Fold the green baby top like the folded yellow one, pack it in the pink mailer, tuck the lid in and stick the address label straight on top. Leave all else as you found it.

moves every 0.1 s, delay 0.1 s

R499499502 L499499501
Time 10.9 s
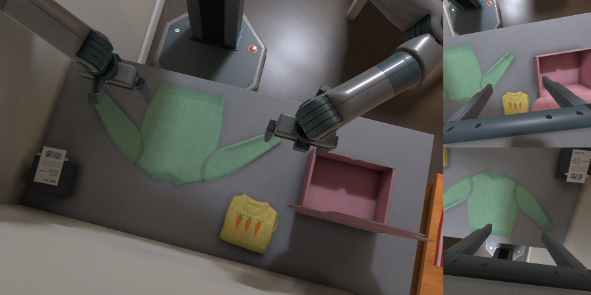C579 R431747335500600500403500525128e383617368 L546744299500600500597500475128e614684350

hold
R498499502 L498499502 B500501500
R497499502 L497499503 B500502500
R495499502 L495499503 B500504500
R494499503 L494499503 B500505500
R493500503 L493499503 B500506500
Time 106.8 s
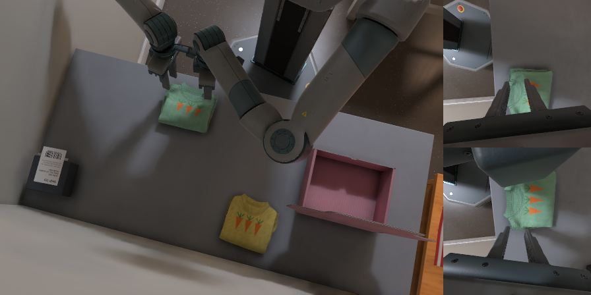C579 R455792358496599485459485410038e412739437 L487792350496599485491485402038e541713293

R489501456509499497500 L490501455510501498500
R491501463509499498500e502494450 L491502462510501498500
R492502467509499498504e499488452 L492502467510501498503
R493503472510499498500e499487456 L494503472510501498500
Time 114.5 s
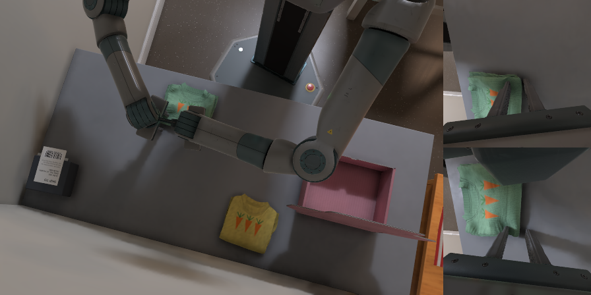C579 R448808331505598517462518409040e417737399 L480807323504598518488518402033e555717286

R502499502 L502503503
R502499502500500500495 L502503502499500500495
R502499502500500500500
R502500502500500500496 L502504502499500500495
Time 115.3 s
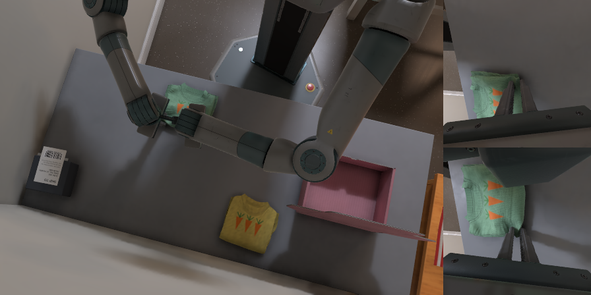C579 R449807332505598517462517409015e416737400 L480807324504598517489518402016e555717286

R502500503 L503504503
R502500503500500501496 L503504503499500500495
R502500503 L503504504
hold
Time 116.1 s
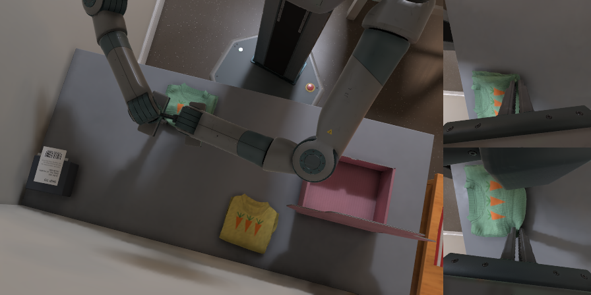C579 R449807333505599517462517409008e416737401 L480806325503599517489517402008e555717286

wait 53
R501494503 L503497504
R501487504499500501500 L504489505499500499500
R502480505498500501500 L504482506498500500500
R503477505 L504477506
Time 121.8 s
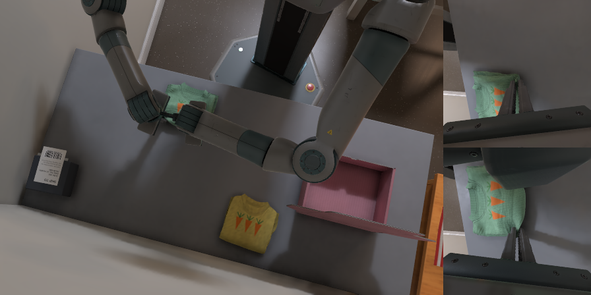C579 R450805334504599516462517409007e416737402 L481805326504599516489517402007e555716286

R503475506498500501500 L504475505498500500500
R504475506 L504474505498500500500
R505474507498500501500e489487502 L505474506497501500500
R505473508497501501500e485481502 L506473507497501501500
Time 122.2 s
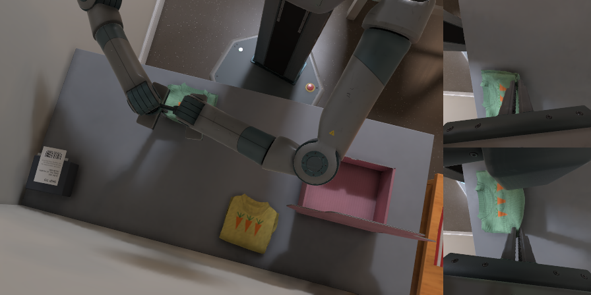C579 R450797336503599514462514409007e413734403 L482797327503599514489514402007e555712284

R506471509496502501500e484479503 L507472507497502501500
R507470510496502501500e485479503 L508471508497502501500
R509469510e485477501 L508469509496502501500
R510469510497501501500e487479500 L509469510496501501500
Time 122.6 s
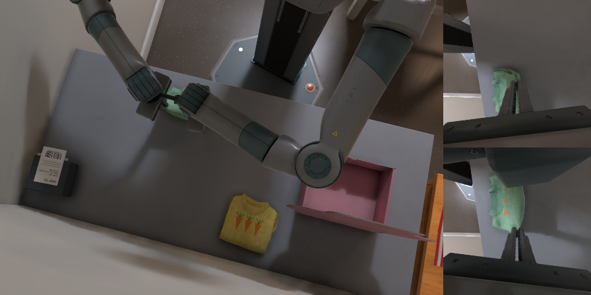C579 R452787338502600509460509409007e408728405 L483788330502599510487510401007e555707282

R510469510497501501500e486477499 L510469509496501501500
R511471510496502501500e487477499 L510470508496501501500
R511472509497502501500e489480498 L511472507496502501500
R511474507497502501500e493485497 L510474505496502501500
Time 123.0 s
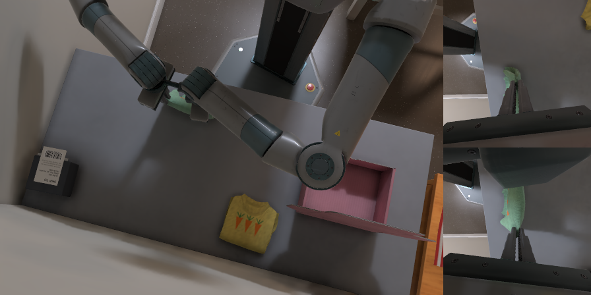C579 R455777342501600505458505409007e403721405 L486777332501600505486505401007e554701280

R512477505497501501500e494486495 L511478504497502500500
R512481503496501501500e494483493 L511481501497502500500
R512484501497503501500e495486492 L512485499497503500500
R513487500497504501500 L513487497497504501500
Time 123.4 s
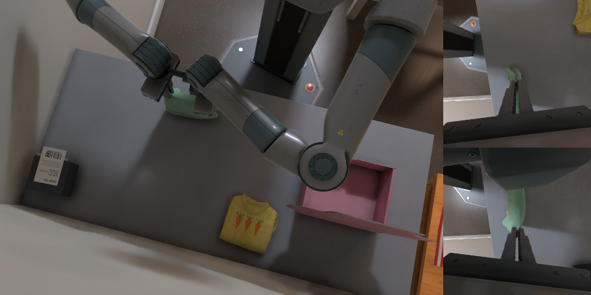C579 R458770343500600500457500410007e401715404 L489770334500600501483501401007e554696279

R515488498498505501500 L514489496497504501500
R518489497498505501500e503494483 L516489495498505501500
R521489496498505501500e503489479 L519490493498505501500
R522490496498505501500e504488477 L521490492498505501500
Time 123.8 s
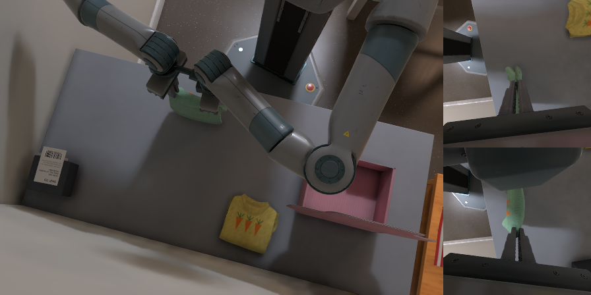C579 R463766342499600498452497412007e401713400 L494767332499600498478498402007e556693277

R524491495498505501500e505489475 L523491491498505501500
R526492494498505500500e507488473 L524492490497505501500
R528492493498505500500e509490471 L525493489497505501500
R530493493498505501500e511489468 L527493488497506501500
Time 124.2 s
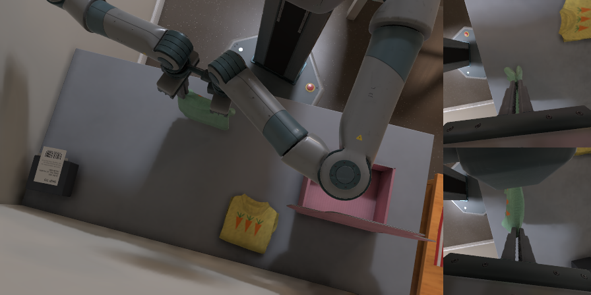C579 R471764340498600495447495415007e403709392 L501764329497600495473495404007e562690274

R531494493498505501500e514489466 L528494486498505501500
R532494493497505501500e517491466 L529494485498505500500
R533496492497506501500e518490465 L530496483498505500500
R532496492497505501500e520489465 L528497483498505500500
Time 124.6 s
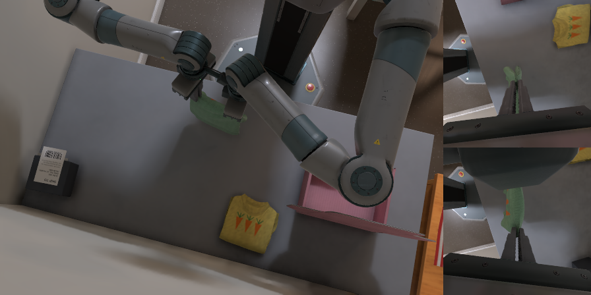C579 R481762338496600493442492419007e407705380 L510762324496600493467492406007e571687270

R523498494e515489474 L521498488498504501500
R513498497499502500500
hold
hold
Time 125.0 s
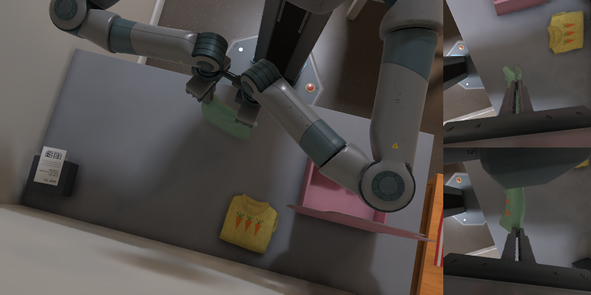C579 R488761336495599491439490421007e413702371 L517762320494599491463490408007e581686268

hold
hold
hold
hold
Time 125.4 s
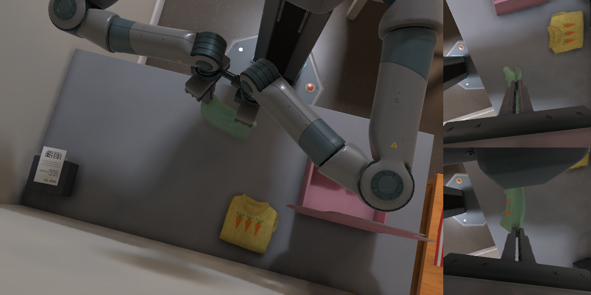C579 R488761336495599491439490422007e412702371 L516762320495599491463490408007e581686268

hold
hold
hold
hold
hold
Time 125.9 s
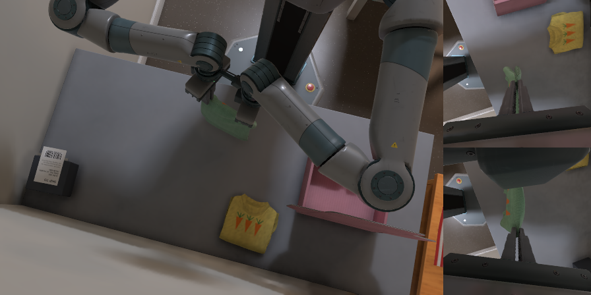C579 R488761336495599491439490422007e412702371 L516762320495599491463490408007e581686268

hold
hold
hold
hold
B499502501
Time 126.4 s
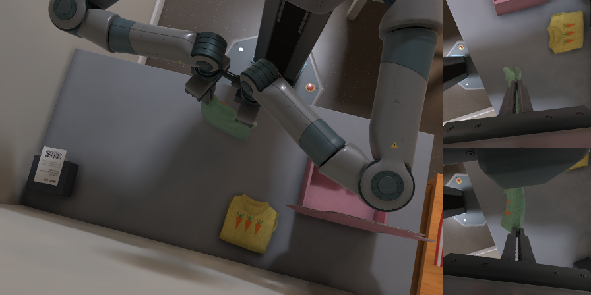C579 R488761336495599491439490422007e412702371 L516762320495599491463490408007e581686268

B496509505
B491520510
B486531516
B481541521
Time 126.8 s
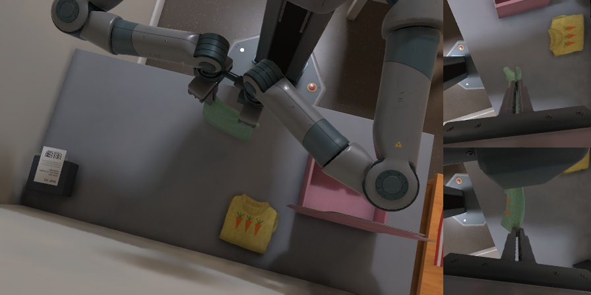C579 R491762335496599491440490421007e417702369 L520762319495599491464490407007e586686268

B477549526
R503499501500500501500 B473556528
B471560531
B470562532
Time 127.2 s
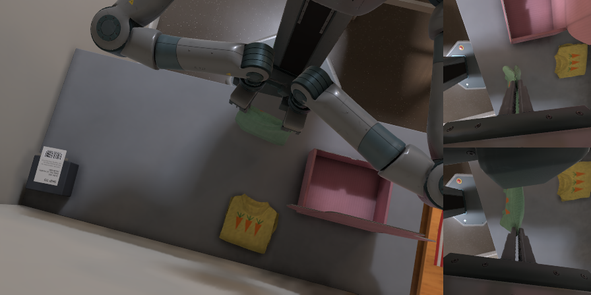C579 R520761329496599490445490417007e442702357 L549762315496599491471490405007e618686269

B470562533
B470562533
B471559532
B474554529
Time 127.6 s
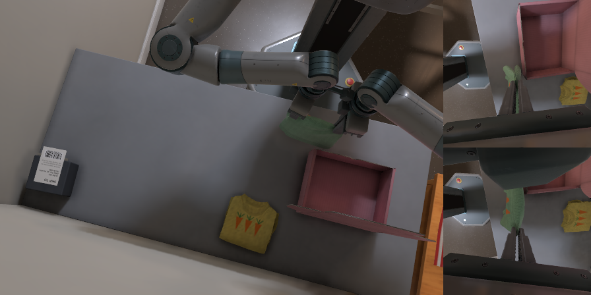C579 R556762324496599490453490412007e476702346 L587762314496599490480490403007e659686274

B478547524
B482539520
B486529515
L497500501 B491518510
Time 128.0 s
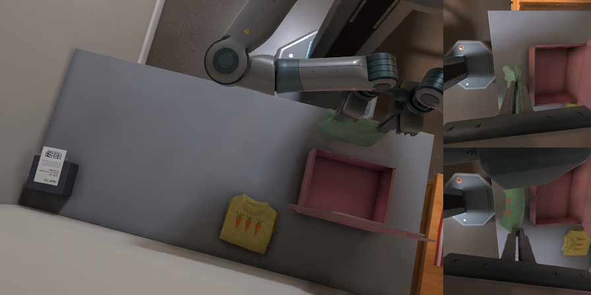C579 R586761323497599490460489409007e504702339 L617761315497599490487490401007e692686280

hold
hold
hold
hold
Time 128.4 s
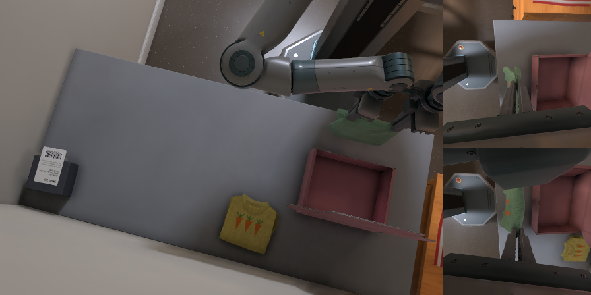C579 R592761324497599490461489408007e510702338 L624762316497599490488490401007e699686283

hold
hold
hold
hold
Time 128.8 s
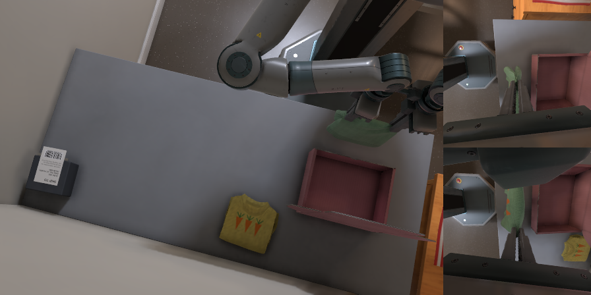C579 R592762324497599490461490408007e510702338 L623762316497599490488490401007e699686282

hold
hold
hold
hold
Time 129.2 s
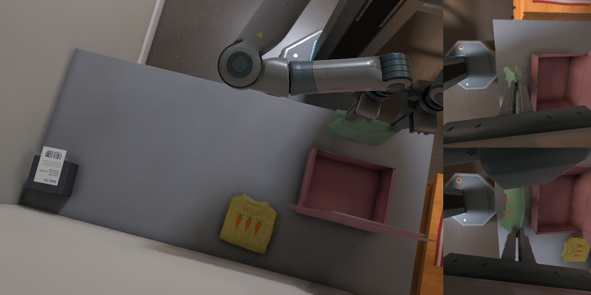C579 R592762323497599490461490408007e510702338 L623762316497599490488490401007e699686282

hold
hold
hold
hold
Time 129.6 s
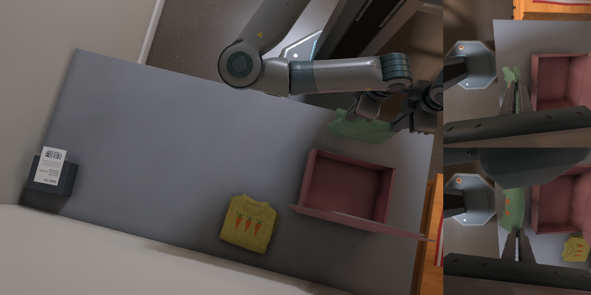C579 R592762324497599490461490408007e510702338 L623762316497599490488490401007e699686282

hold
hold
hold
hold
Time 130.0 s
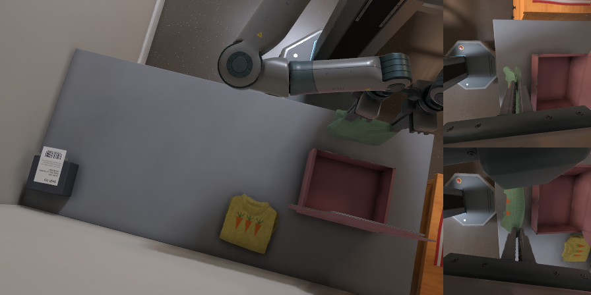C579 R592762324497599490461490408007e510702338 L623762316497599490488490401007e699686282

hold
hold
hold
hold
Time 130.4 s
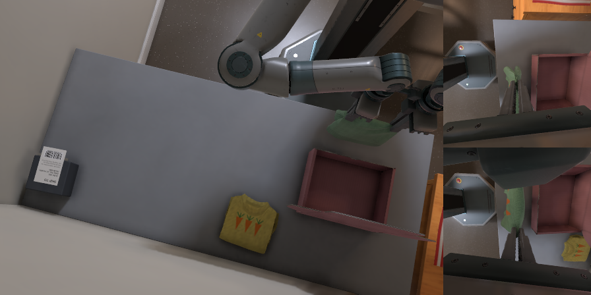C579 R592762324497599490461490408007e510702338 L623762316497599490488490401007e699686282

hold
hold
hold
hold
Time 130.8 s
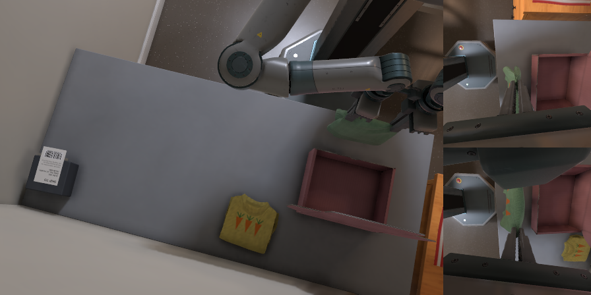C579 R592762324497599490461490408007e510702338 L623762316497599490488490401007e699686282

hold
hold
hold
hold
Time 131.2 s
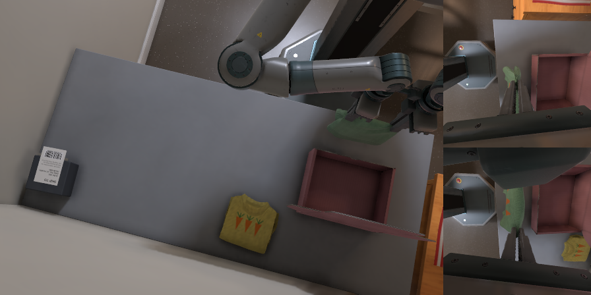C579 R592762324497599490461490408007e510702338 L623762316497599490488490401007e699686282

hold
hold
R499499493501500500500 L499499493501500500500
R498499485502500500500 L498498485502500500500
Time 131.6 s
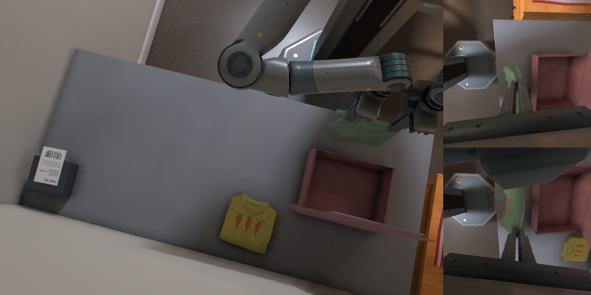C579 R592762324497599490461490408007e510702338 L623762316497599490488490401007e699686282

R497498478502500499500 L497498478503500499500
R496499477503499499500 L496498476
R496499477 L496499476502499499500
R495499477503499499500 L496499477502499499500
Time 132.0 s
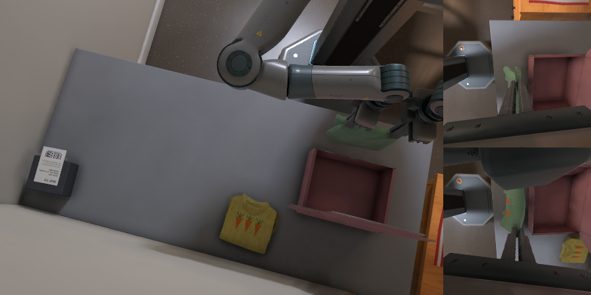C579 R591761317498600492461492408007e510701338 L623761310498600493488493401007e701684283

R495499477 L496499477503499499500
R495499477502500499500 L495499477
R495500476502500499500 L495500476502500500500
R495501476 L495501476501500500500
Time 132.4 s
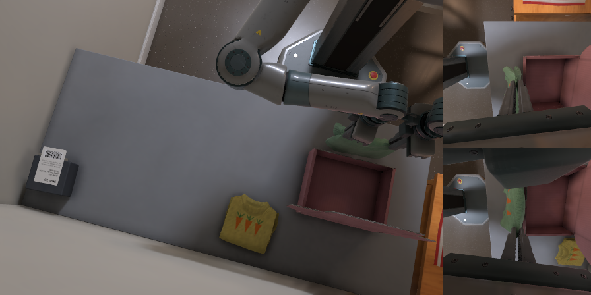C579 R589762309499600496462496408007e509699337 L621761301499600496489496401007e703683283

R495503477 L495503478501500500500
R495504480 L494505482501500500500e492479497
R496505482500500500500e501501499 L493506486e480444495
R496505484e504500497 L494505489500501500500e464409496
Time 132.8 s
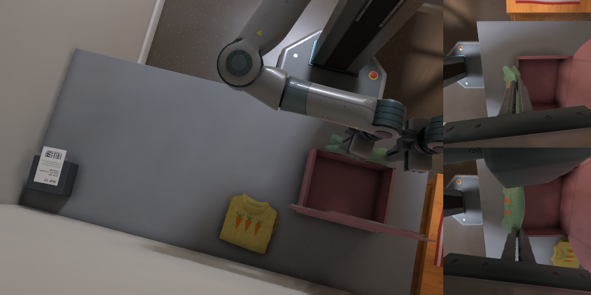C579 R588763301500600497462498408007e510699336 L619763294499600498489498401007e702682282

R496505486501500500500 L498502488500499500500e458402503
R496505487 L502499491e470432505
R497505489 Le486467504
hold
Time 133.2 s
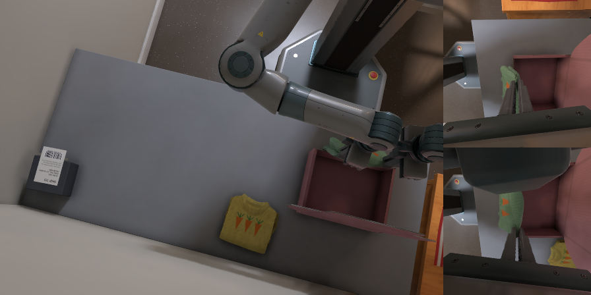C579 R586765296500600499462499408007e511699336 L618764289500600498489498401007e691653282

hold
hold
hold
hold
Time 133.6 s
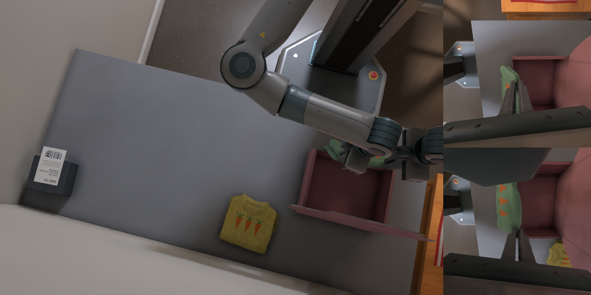C579 R586766294500600499462499408007e512699335 L618764289499600499490498401007e690651283

hold
hold
L500499502
hold
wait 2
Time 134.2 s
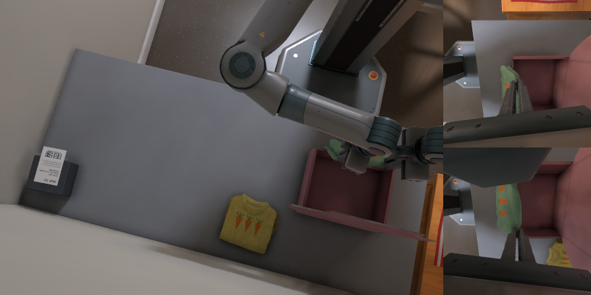C579 R586766294500600499462499408007e512699335 L618764289499600499490498401007e690651283

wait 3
R500500498500499500500 L499501496500496500500
R499501494 L498503491500493500500
R499503492501499500500 L497506486500489500500
R499505490 L497507485500489500500
